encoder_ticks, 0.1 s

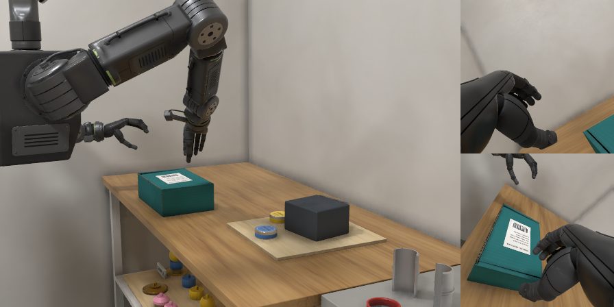R joints 120 13 -137 106 -17 4 139, 466 66 176, -4 17 -98, 39 91 14, 45, tips 12 10 104, 18 68 105, 3 68 106, -11 68 102, -24 70 92. L joints 48 100 -91 118 86 42 0, 448 384 181, 74 -32 -59, -61 4 -79, 50, tips 12 -8 104, 17 -70 106, 3 -70 106, -10 -71 102, -23 -73 92. Torso joints 747. Base. Camera -186 -1322 464, 48 86 -18, 87 -49 -1
3417,2195,485,3250,1852,2090,3629,45,12,10,104,18,68,105,3,68,106,-11,68,102,-24,70,92,2591,3187,1013,3394,3021,2523,2048,50,12,-8,104,17,-70,106,3,-70,106,-10,-71,102,-23,-73,92,747,0,0,2048

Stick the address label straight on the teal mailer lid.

done
